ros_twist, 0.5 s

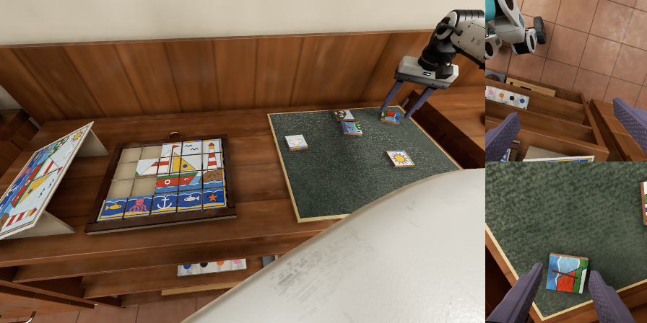R 380 -768 46, 7 -10 -99, 84 54 1, 63. L 280 359 284, 0 0 -100, 0 100 0, 128. Base. Head -30 50. Camera 137 -38 466, 56 -32 -77, -50 -87 0

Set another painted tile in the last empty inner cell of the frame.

right_twist: {linear: {x: 0.003, y: 0.001, z: -0.018}, angular: {x: 0.00, y: 0.02, z: 0.00}}
right_gripper: {position: 0.063}
left_twist: {linear: {x: 0.000, y: 0.000, z: 0.000}, angular: {x: 0.00, y: 0.00, z: 0.00}}
left_gripper: {position: 0.128}
cmd_vel: {linear: {x: 0.000, y: 0.000}, angular: {z: 0.000}}
head: {pan: 0.00, tilt: 0.00}
